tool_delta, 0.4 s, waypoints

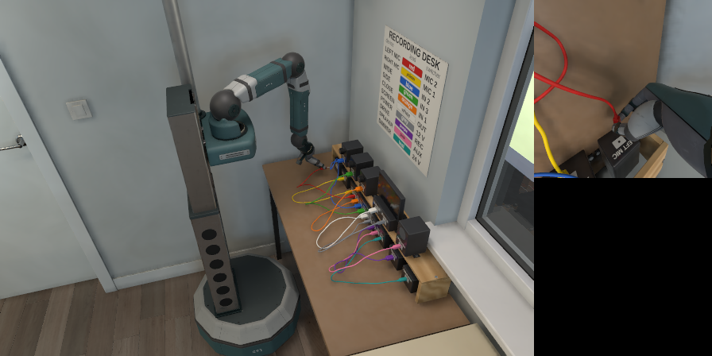R 172 1169 1602, 74 65 -16, -28 52 81, 0, tips 15 37 124, 16 58 125, 7 45 63. Base. Camera 1219, -5 60 80, 100 9 0

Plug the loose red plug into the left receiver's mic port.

R482500521502502502499t501507498i501493498m500500500 B500500500
